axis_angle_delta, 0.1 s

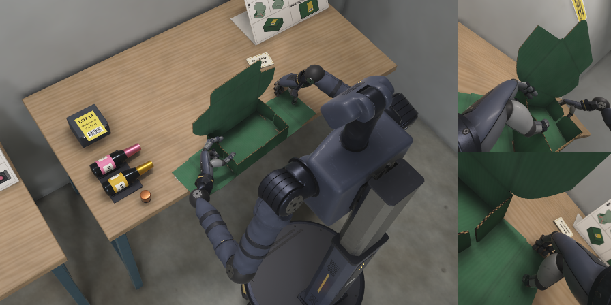R 519 -241 799, -8 -2 -100, 97 23 -8, 59, tips 15 11 124, 21 84 125, 4 84 125, -12 84 122, -27 86 109. L 439 125 864, 2 -99 -10, -99 -1 -14, 58, tips 22 -12 124, 24 -86 125, 8 -86 125, -10 -41 65, -21 -39 59. Base. Camera -336 769 2502, 39 -34 -86, -60 -80 4

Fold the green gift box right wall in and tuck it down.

right position: -1.3 -0.2 -0.1; rotation: 0.00 0.32 -0.95 1.6; gripper: 5.8; thumb: 0.0 0.0 0.0; index: 0.0 -0.2 0.0; middle: 0.0 -0.1 0.0; ring: 0.0 0.0 0.0
left position: 0.0 0.1 -0.4; rotation: 0.00 0.00 -1.00 2.0; gripper: 6.2; thumb: -0.7 0.3 0.1; index: 0.0 0.0 0.0; middle: -0.1 0.0 0.0; ring: 0.0 0.0 0.0; little: 0.0 0.0 0.0
base: 0.0 0.0 0.0
